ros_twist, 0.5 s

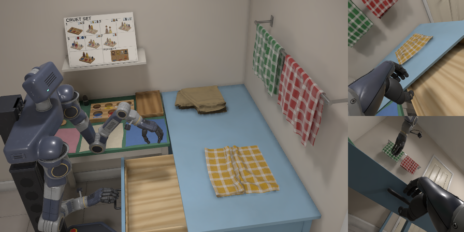R 250 0 703, 88 1 -47, 47 1 88, 40, tips 15 19 124, 21 74 125, 5 74 125, -13 75 122, -27 77 109. L 487 151 932, 14 -3 -99, -98 17 -14, 41, tips 15 -19 124, 21 -74 125, 4 -75 125, -13 -74 122, -27 -77 110. Base. Camera 464 -1348 2117, 8 82 -57, 99 -12 -4

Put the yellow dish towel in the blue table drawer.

right_twist: {linear: {x: -0.046, y: -0.038, z: 0.136}, angular: {x: -0.01, y: 0.37, z: 0.04}}
right_gripper: {position: 0.041}
right_thumb: {thumb_x: 0.000, thumb_y: 0.000, thumb_z: 0.002}
right_index: {index_x: 0.000, index_y: 0.000, index_z: 0.000}
right_middle: {middle_x: 0.000, middle_y: 0.000, middle_z: 0.000}
right_ring: {ring_x: 0.000, ring_y: 0.000, ring_z: 0.000}
right_little: {little_x: 0.000, little_y: 0.000, little_z: 0.000}
left_twist: {linear: {x: 0.000, y: 0.000, z: 0.000}, angular: {x: 0.00, y: 0.00, z: 0.00}}
left_gripper: {position: 0.041}
left_thumb: {thumb_x: 0.000, thumb_y: 0.000, thumb_z: 0.000}
left_index: {index_x: 0.000, index_y: 0.000, index_z: 0.000}
left_middle: {middle_x: 0.000, middle_y: 0.000, middle_z: 0.000}
left_ring: {ring_x: 0.000, ring_y: 0.000, ring_z: 0.000}
left_little: {little_x: 0.000, little_y: 0.000, little_z: 0.000}
cmd_vel: {linear: {x: 0.000, y: 0.000}, angular: {z: 0.000}}
